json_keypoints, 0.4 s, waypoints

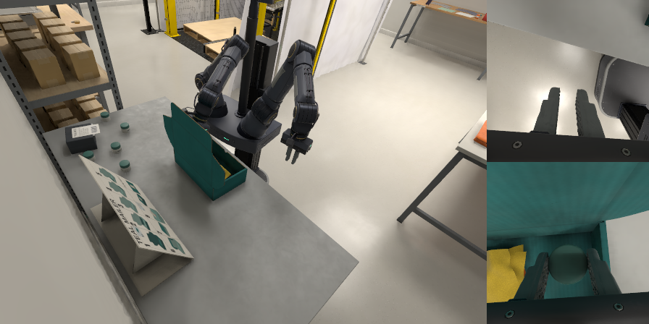R 469 82 123, 44 -9 -89, -18 -98 1, 41. L 296 494 181, 0 0 -100, 1 -100 0, 18. Base. Camera 1066 757 885, -61 -39 -69, -61 78 10
{"right": {"points": [416.0, 92.3, 230.0, 474.7, 112.0, 122.8, 463.8, 51.8, 123.3]}, "left": {"points": [295.6, 493.6, 300.9, 295.7, 474.8, 181.0, 295.5, 512.3, 180.9]}, "base": [0.0, 0.0, 0.000]}

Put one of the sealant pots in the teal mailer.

{"right": {"points": [427.1, 86.6, 198.0, 486.2, 105.8, 91.2, 475.9, 48.1, 91.2]}}
